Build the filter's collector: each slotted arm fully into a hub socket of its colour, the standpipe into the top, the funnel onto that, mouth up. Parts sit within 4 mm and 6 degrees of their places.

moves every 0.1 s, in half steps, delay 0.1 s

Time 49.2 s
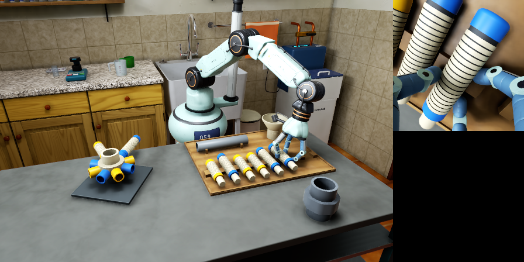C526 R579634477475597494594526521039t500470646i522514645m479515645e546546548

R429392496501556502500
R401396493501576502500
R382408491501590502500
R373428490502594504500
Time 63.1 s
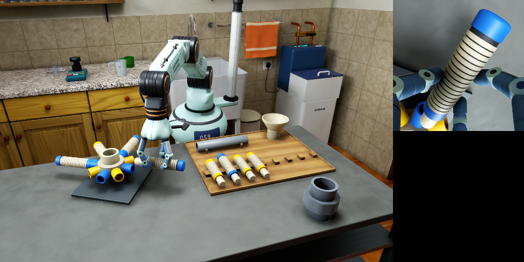C526 R468621441497599487477487404039t500471646i521515645m478515645e488551533

hold
R500502500
R501510502
R501522502
R498530501
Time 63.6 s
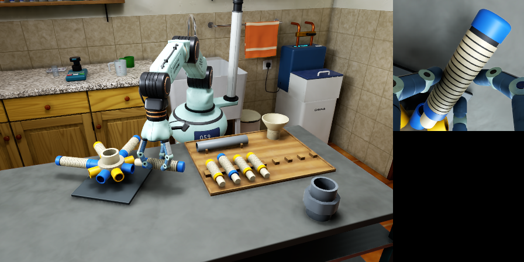C526 R468623441497599487477487404039t500471646i521515645m478515645e488551533

R495532502500502500500
R493528503
R493520503
R491512504
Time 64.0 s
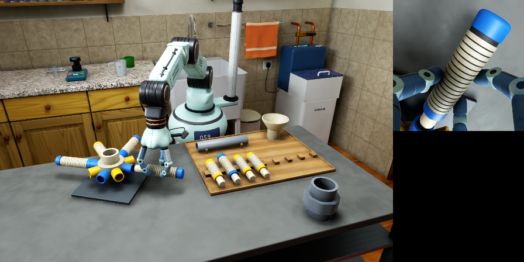C526 R466629441497599487476487404039t500471646i521515645m478515645e488552533

R489506505
R486500504
R482500504
R476500506
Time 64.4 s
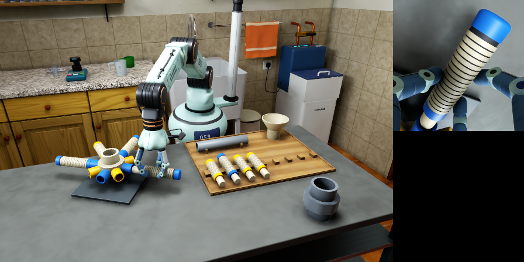C526 R463630442497599487476487404039t500471646i521515645m478515645e486552533

R468500507
R463500510
R463500510
R468500507i490491495m508490495
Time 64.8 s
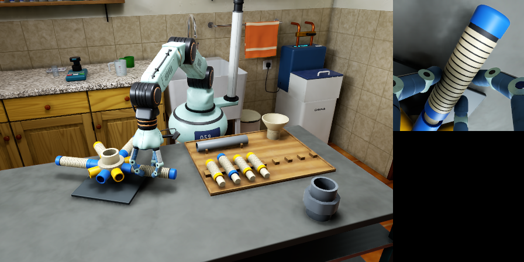C526 R458630444497599487476487404037t500470646i520514645m481515645e484552534

R476500504
hold
R487500501
Ri490492495m507489495
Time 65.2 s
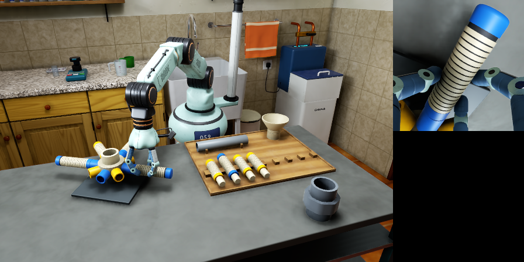C526 R456630444497599487475487404037t500470646i520514645m481515645e483552534

hold
Rt500511497i492494497m506493497
R496500500t500504499i497498499m502497499
R500500500500500500500t500499500i501501500m499501500
R500500500t500497500i503502500m498502500
R500498500t500495500i505502500m496502500
R501486502t500494500i509504501m490503501
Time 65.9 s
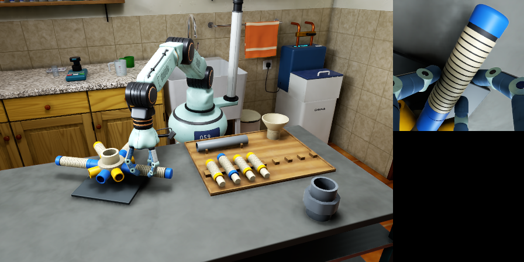C526 R456630444497599487475487404043t500466647i523516645m479517645e483552534

R506468504500496500500t500497500i508503501m490502501
R521448508502486499500i506502501m493501501
R543438514504474498500t500501500
R576458519506456499500
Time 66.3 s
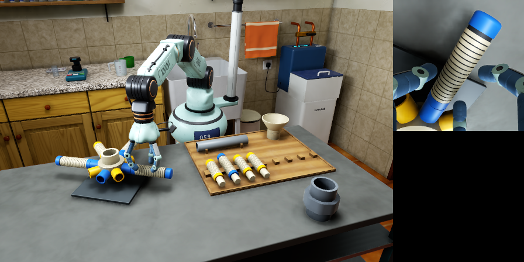C526 R459621445498599488482488402056t500463647i530518646m470519646e485547536

R604482524511440500500
R619496528512430501500
R628502529512424503500
R631510530513422505500m499500501
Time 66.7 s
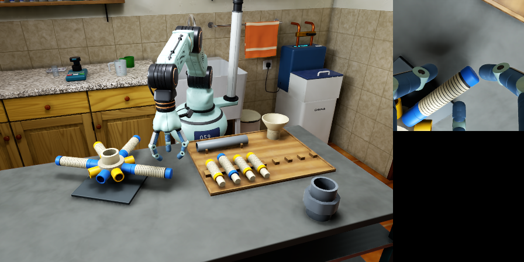C526 R483618451501600495529495404056t500464647i531518646m469519646e497540540

R634518531511422506500
R632520532510422507500
R630520532510422509500m500499500
R634520531508422509500
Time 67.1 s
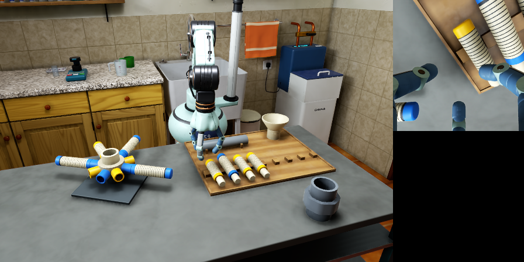C526 R515622460494600503583506444057t500464647i531518646m468519647e511538542

R631520530507424510500
R632522532503422512500
R627520531502426510500
R608518527501436508500
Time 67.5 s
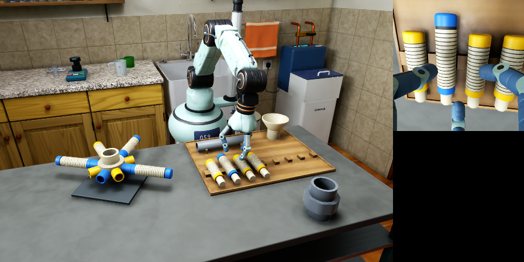C526 R540626466485599500599515492056t500464647i531518646m468518647e527538545

R588520522499448507500
R554514513500468504500
R527506508498484501500
R510502502500494500500
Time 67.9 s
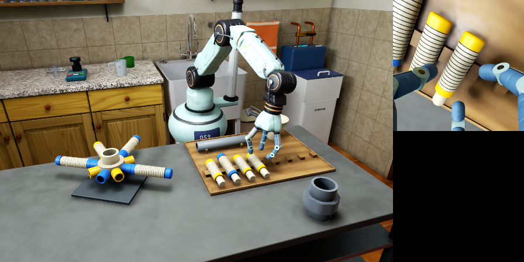C526 R557629470481598494595520525056t500464647i531518646m468518647e534538548

hold
hold
hold
R496512500
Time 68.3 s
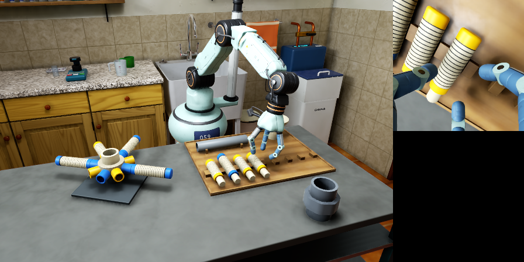C526 R558629470481598494594520526056t500464647i531518646m468518647e534538548

R494524501
R493532499499502498500
R491534500
R493532499
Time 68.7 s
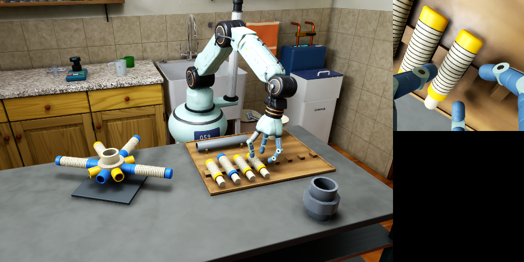C526 R556636470482598494595519525056t500464647i531518646m468518647e534540546

R493528499
R495520498
R497512499
hold
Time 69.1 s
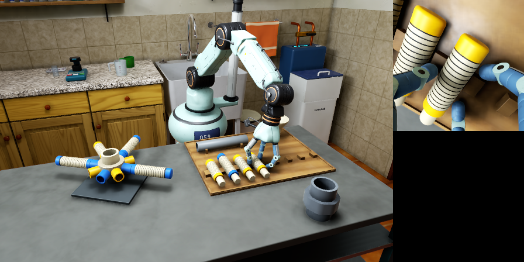C526 R555640470482598494595519525056t500464647i531518646m468518647e534541545

hold
hold
R500500500499500503500t500512500i491494501m511494500
R497502499499500507500
R500502500499500507500t500512500i490494500m511494500
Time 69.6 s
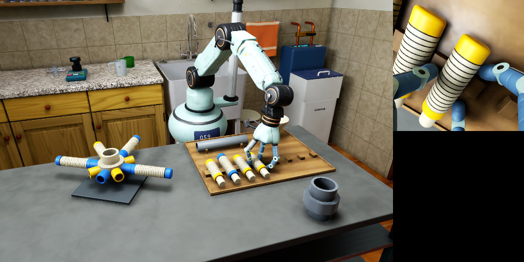C526 R555641470479598493594522525046t500470648i527516648m473516648e534542545

R500502500498500505500t500502498i497498498m503497498
R500504500500500504500t500507496i491494495m510493495
R500502500500500504500t500512494i485490492m516490492
R498488501t500514495
